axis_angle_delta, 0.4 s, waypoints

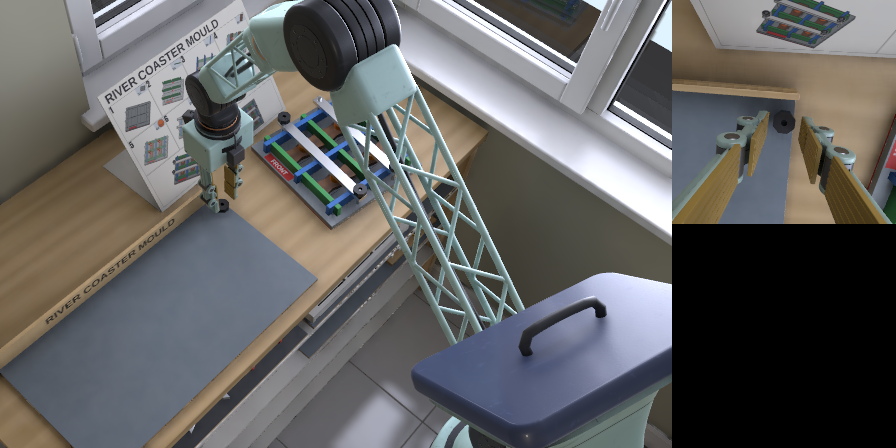R 824 -129 862, 0 0 -100, -6 -100 0, 41. Camera 72 567 2289, 30 -47 -83, -76 -65 9

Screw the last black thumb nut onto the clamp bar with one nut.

position: -0.1 0.0 -2.5; rotation: -0.31 -0.20 -0.93 0.8
